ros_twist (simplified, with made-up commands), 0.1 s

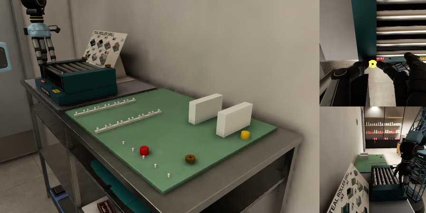R 558 285 167, -1 0 -100, -43 -90 0, 19, tips 0 -22 176, 30 95 176, 0 20 179, -30 95 176. Base. Camera -227 -853 384, 81 47 -36, 50 -86 0

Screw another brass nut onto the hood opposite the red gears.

twist: {linear: {x: -0.009, y: 0.005, z: 0.002}, angular: {x: -0.01, y: 0.02, z: -1.68}}
gripper: {position: 0.004}
thumb: {thumb_x: 0.000, thumb_y: 0.000, thumb_z: 0.000}
index: {index_x: 0.000, index_y: 0.000, index_z: 0.000}
middle: {middle_x: 0.000, middle_y: 0.000, middle_z: 0.000}
ring: {ring_x: 0.000, ring_y: 0.000, ring_z: 0.000}
cmd_vel: {linear: {x: 0.000, y: 0.000}, angular: {z: 0.00}}
